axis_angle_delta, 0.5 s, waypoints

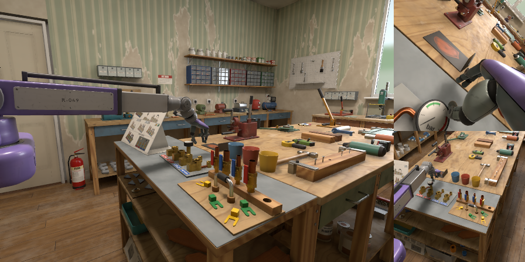R 821 28 79, 0 1 -100, 100 -1 0, 43, tips 17 29 120, 24 87 123, 7 87 123, -8 31 78, -18 32 70. Base. Camera 167 -767 323, 62 77 -18, 78 -63 0

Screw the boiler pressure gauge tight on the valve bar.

position: -4.8 1.5 -0.5; rotation: -0.05 -0.03 1.00 8.4; gripper: 6.8; thumb: -0.4 -2.3 0.2; middle: 0.0 0.0 0.0; ring: 0.0 0.0 -0.1; little: 0.1 0.0 0.0
base: 0.0 0.0 0.0
